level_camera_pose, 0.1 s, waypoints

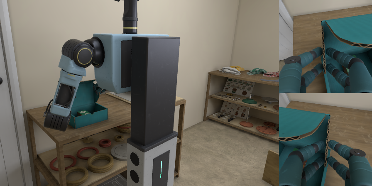R -272 397 1359, -60 67 44, 59 -1 81, 4, tips 19 -8 131, 19 12 132, -19 10 131, -19 -9 131. L -430 397 1218, -36 67 64, 87 1 49, 4, tips 18 8 130, 19 -12 131, -19 -10 131, -19 9 131. Base. Camera 565, 1 28 96, 100 -2 0
R432599590440567544559499581004t500500500i500500500m500500500r500500500 L393599555464567564587501549004t500500500i500500500m500500500r500500500 B500500500

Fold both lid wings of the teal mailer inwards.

R437598593424564510513499599043t500478500i500520498m500522500r500478500 L389598550499564577600501501044t500521501i500478499m500479499r500522501
